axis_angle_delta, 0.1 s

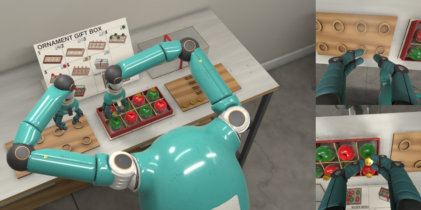R 417 108 108, 0 2 -100, 0 100 2, 11, tips 0 -16 146, 12 13 146, -12 12 146. L 430 300 132, 1 4 -100, 0 -100 -4, 23, tips 0 21 145, 12 -19 146, -12 -19 147. Base. Camera -585 524 1543, 53 -33 -79, -47 -88 5

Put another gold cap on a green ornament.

right position: -0.3 0.0 -1.1; gripper: 0.0; thumb: 0.0 1.0 -0.4; index: 0.0 -0.7 -0.3; middle: 0.0 -0.6 -0.2
left position: 0.0 0.0 0.0; thumb: 0.0 0.0 0.0; index: 0.0 0.0 0.0; middle: 0.0 0.0 0.0
base: 0.0 0.0 0.0
